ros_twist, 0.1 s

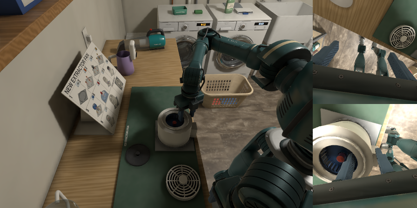R 356 -262 113, 1 0 -100, -98 -21 -1, 46. L 449 172 261, 0 0 -100, 0 -100 0, 110. Base. Camera 605 225 709, -17 -69 -70, -97 25 -2

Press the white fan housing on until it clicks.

right_twist: {linear: {x: -0.001, y: 0.001, z: 0.119}, angular: {x: 0.00, y: 0.00, z: 0.00}}
right_gripper: {position: 0.046}
left_twist: {linear: {x: 0.000, y: 0.000, z: 0.000}, angular: {x: 0.00, y: 0.00, z: 0.00}}
left_gripper: {position: 0.110}
cmd_vel: {linear: {x: 0.000, y: 0.000}, angular: {z: 0.00}}
